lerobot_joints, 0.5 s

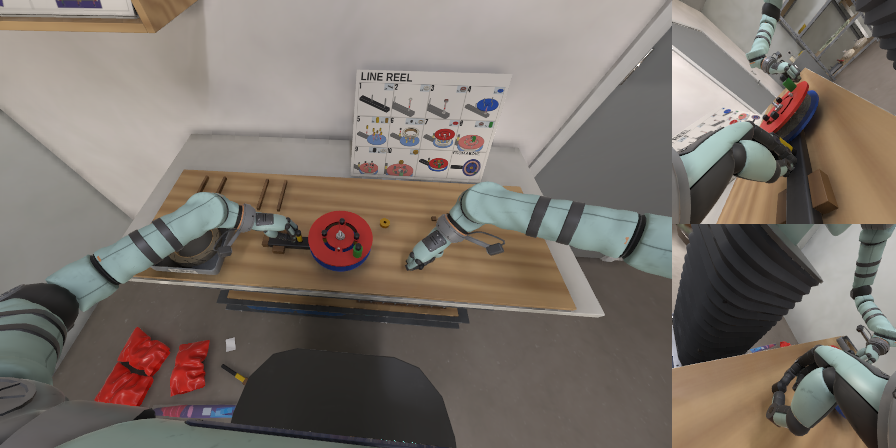R joints 62 60 -77 100 131 -66 -62, 389 -164 41, 0 0 -100, -46 89 0, 3, tips 14 26 90, 15 47 91, 5 36 58. L joints 29 53 -38 99 113 -53 -43, 443 159 39, 8 -29 -95, -25 92 -30, 0, tips 12 -43 102, 19 -46 105, 4 -40 103. Torso joints 253. Base. Camera 123 5 589, 56 6 -82, 8 -100 -1
{"right_j1.pos": 62.4, "right_j2.pos": 60.3, "right_j3.pos": -77.3, "right_j4.pos": 100.0, "right_j5.pos": 131.1, "right_j6.pos": -66.5, "right_j7.pos": -62.1, "right_grip.pos": 4, "right_thumb_x.pos": 14.5, "right_thumb_y.pos": 26.2, "right_thumb_z.pos": 89.9, "right_index_x.pos": 15.5, "right_index_y.pos": 47.5, "right_index_z.pos": 91.1, "right_middle_x.pos": 5.4, "right_middle_y.pos": 36.4, "right_middle_z.pos": 58.2, "left_j1.pos": 29.3, "left_j2.pos": 53.3, "left_j3.pos": -38.3, "left_j4.pos": 98.9, "left_j5.pos": 112.8, "left_j6.pos": -52.8, "left_j7.pos": -43.4, "left_grip.pos": 0, "left_thumb_x.pos": 12.5, "left_thumb_y.pos": -43.1, "left_thumb_z.pos": 101.9, "left_index_x.pos": 18.5, "left_index_y.pos": -45.9, "left_index_z.pos": 105.4, "left_middle_x.pos": 3.7, "left_middle_y.pos": -40.1, "left_middle_z.pos": 102.8, "t1.pos": 253.5, "forward.pos": 0.0, "left.pos": 0.0, "turn_left.pos": 0.0}

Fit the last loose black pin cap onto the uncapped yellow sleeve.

{"right_j1.pos": 73.9, "right_j2.pos": 60.1, "right_j3.pos": -77.2, "right_j4.pos": 105.8, "right_j5.pos": 135.9, "right_j6.pos": -69.2, "right_j7.pos": -50.0, "right_grip.pos": 0, "right_thumb_x.pos": 15.5, "right_thumb_y.pos": 32.0, "right_thumb_z.pos": 87.7, "right_index_x.pos": 16.4, "right_index_y.pos": 42.5, "right_index_z.pos": 88.6, "right_middle_x.pos": 5.4, "right_middle_y.pos": 36.4, "right_middle_z.pos": 55.0, "left_j1.pos": 29.2, "left_j2.pos": 52.3, "left_j3.pos": -39.2, "left_j4.pos": 97.2, "left_j5.pos": 111.6, "left_j6.pos": -52.8, "left_j7.pos": -43.9, "left_grip.pos": 0, "left_thumb_x.pos": 13.6, "left_thumb_y.pos": -47.4, "left_thumb_z.pos": 99.8, "left_index_x.pos": 17.2, "left_index_y.pos": -37.7, "left_index_z.pos": 102.5, "left_middle_x.pos": 3.3, "left_middle_y.pos": -37.7, "left_middle_z.pos": 102.9, "t1.pos": 252.1, "forward.pos": 0.0, "left.pos": 0.0, "turn_left.pos": 0.0}
